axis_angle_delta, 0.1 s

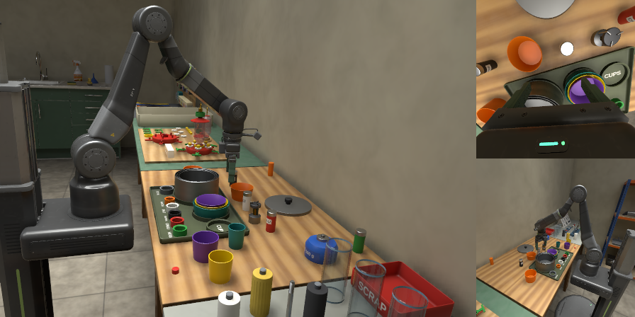R 508 20 124, 0 0 -100, -22 -98 0, 102. Base. Camera 142 -1135 533, 31 91 -28, 95 -30 6

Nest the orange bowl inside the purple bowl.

position: 3.5 3.1 -1.5; rotation: 0.05 -0.07 1.00 3.6
base: 0.0 0.0 0.0
